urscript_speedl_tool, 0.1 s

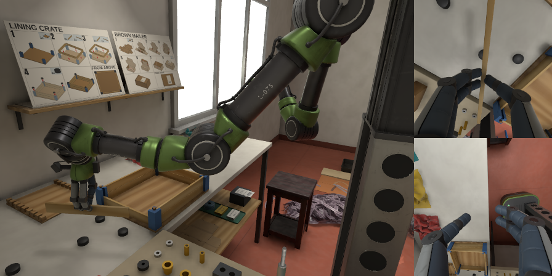R 239 264 1318, -7 100 4, 87 8 -49, 44, tips 0 -31 146, 12 30 146, -12 30 146. L -336 424 664, -2 100 -5, 4 5 100, 1, tips 0 10 144, 12 -9 146, -12 -9 146. Base. Camera 553, 1 31 95, 100 -2 0

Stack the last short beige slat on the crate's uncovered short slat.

speedl(in_tool([0.000, 0.000, 0.000, 0.00, 0.00, 0.00]), a=5) # right
rq_move(166) # right
set_thumb([0.000, 0.000, 0.000]) # right
set_index([0.000, 0.000, 0.000]) # right
set_middle([0.000, 0.000, 0.000]) # right
speedl(in_tool([-0.033, 0.078, -0.007, 0.00, 0.02, 0.26]), a=5) # left
rq_move(255) # left
set_thumb([0.000, 0.000, 0.000]) # left
set_index([0.000, 0.000, 0.000]) # left
set_middle([0.000, 0.000, 0.000]) # left
set_base([0.000, 0.000, 0.00])
